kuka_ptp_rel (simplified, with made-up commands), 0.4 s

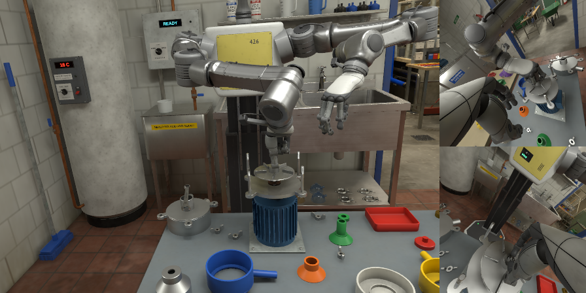R joints 85 8 -74 52 118 -100 -111, 594 89 242, 0 -1 -100, -99 13 0, 3, tips 18 37 122, 19 64 123, 7 49 68, -11 47 60. L joints 64 83 -68 130 75 -45 23, 573 251 342, 0 0 -100, -71 70 0, 40, tips 14 -23 134, 26 -78 135, 7 -79 135, -11 -43 71. Torso joints 818. Base. Camera 1456 41 602, -94 -12 -32, -10 99 -7

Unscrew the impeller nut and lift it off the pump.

R: PTP_REL {A1 -2.09, A2 8.83, A3 -0.89, A4 12.59, A5 2.96, A6 16.04, A7 21.14}
R: GRIP(7.3)
R: SET_thumb({thumb_x -0.4, thumb_y -3.0, thumb_z 0.3})
R: SET_index({index_x 0.0, index_y 3.4, index_z 0.0})
L: PTP_REL {A1 -0.04, A2 -0.20, A3 -0.07, A4 0.07, A5 -0.41, A6 -0.11, A7 0.34}
L: GRIP(40.0)
SET_torso({t1 1.3})
